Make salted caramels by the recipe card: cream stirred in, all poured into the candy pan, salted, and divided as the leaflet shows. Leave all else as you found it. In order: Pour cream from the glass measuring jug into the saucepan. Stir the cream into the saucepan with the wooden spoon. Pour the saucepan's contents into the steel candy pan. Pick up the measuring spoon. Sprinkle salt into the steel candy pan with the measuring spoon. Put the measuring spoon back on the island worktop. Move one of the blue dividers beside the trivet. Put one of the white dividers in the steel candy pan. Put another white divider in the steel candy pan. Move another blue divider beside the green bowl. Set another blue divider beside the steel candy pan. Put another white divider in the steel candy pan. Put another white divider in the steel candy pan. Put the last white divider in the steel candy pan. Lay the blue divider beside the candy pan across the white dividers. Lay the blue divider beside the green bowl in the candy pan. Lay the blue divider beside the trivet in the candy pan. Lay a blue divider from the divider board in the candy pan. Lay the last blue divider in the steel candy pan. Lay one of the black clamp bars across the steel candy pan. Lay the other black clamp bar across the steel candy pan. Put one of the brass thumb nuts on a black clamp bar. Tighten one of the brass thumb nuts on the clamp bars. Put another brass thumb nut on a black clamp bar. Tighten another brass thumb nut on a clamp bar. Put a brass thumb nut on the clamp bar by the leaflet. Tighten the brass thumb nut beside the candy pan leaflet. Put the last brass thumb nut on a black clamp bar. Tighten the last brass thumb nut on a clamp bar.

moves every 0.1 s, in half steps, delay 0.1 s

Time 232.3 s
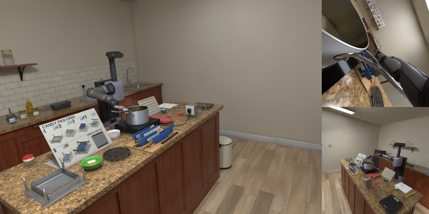C515 R418625667519592467585468459000t555580567i520568588m504570593r489566589e336583742

Rt499500500
Rt502497501
Rt503496502
Rt503496503
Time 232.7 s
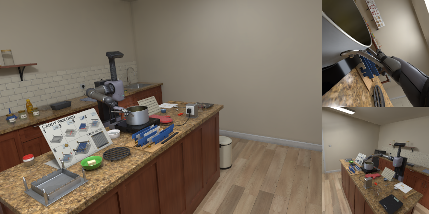C515 R417627668520592467585467459000t551583565i520568588m504570593r489566589e336584742

R496512502500500502500
Rt505495504
Rt505495504
Rt504496503i499490495m500490495r501490495
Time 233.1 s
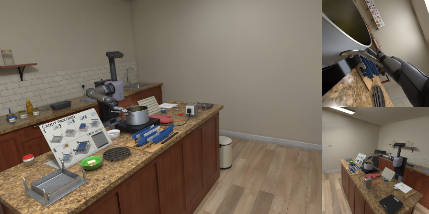C515 R417627668520592468585467459000t551583565i520568588m504570593r489566589e335584742

Rt503497502i499489494m500488493r501489493
Rt502498502i499489494m500489493r501489493
Ri500491493m500490492r500491492
Ri500492492m500491491r500492492
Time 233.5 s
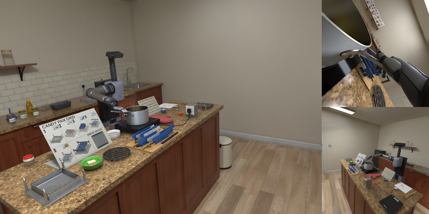C515 R417627668521592468585467459000t551583565i519557582m504559587r490555582e335584742

Ri500494492m500492491r500493491
Ri500495491m500494491r500494491
Ri500495491m500494490r500495491
Ri500495491m500495490r500495490
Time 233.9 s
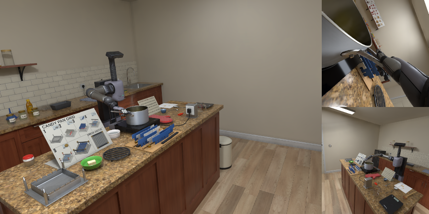C515 R416627668521592468585467459000t552583565i519548571m504548575r490545571e335584742

Ri500495491m500495490r500495490
Ri500497494m500495490r500496490
Ri501500500m501500500r501500500
Ri500500499m500500499r501500500
